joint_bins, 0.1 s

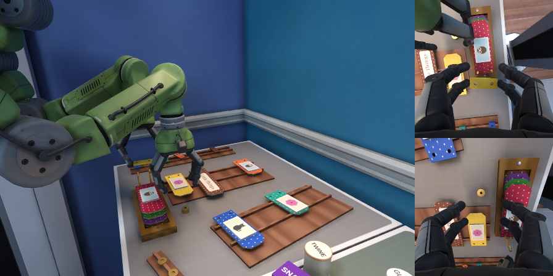R joints -24 -44 67 84 128 138 -20, 341 -80 76, -1 0 -100, -99 15 1, 65, tips 18 -41 147, 18 40 147, -18 40 146, -18 -40 147. L joints -22 -42 54 105 140 149 134, 283 25 116, -9 -32 -94, -96 29 0, 51, tips 18 34 146, 18 -33 146, -18 -34 147, -18 34 147. Torso joints 745. Base. Camera 127 -638 386, 46 83 -31, 87 -50 -5

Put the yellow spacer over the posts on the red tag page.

131 131 128 125 128 127 125 131 128 128 128 128 128 128 128 128 128 128 128 128 124 131 120 133 131 121 143 103 128 128 128 128 128 128 128 128 128 128 128 128 128 128 128 128
